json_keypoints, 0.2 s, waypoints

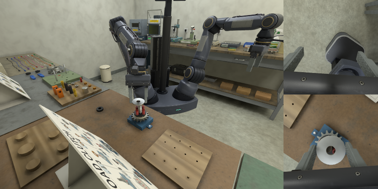R 364 -243 131, 30 -6 -95, -18 -98 1, 59. L 272 420 221, 0 0 -100, 48 -88 0, 110. Base. Camera 893 -303 464, -86 13 -49, 15 99 -1
{"right": {"points": [327.9, -235.7, 245.2, 370.6, -204.1, 130.6, 356.6, -281.8, 131.2]}, "left": {"points": [271.2, 419.6, 341.3, 302.8, 363.0, 221.2, 240.3, 477.0, 221.4]}, "base": [0.0, 0.0, 0.000]}

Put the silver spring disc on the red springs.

{"right": {"points": [330.3, -230.4, 238.0, 371.9, -200.0, 123.6, 359.0, -272.5, 123.3]}, "left": {"points": [271.1, 419.2, 341.4, 302.8, 362.6, 221.3, 240.3, 476.7, 221.5]}}
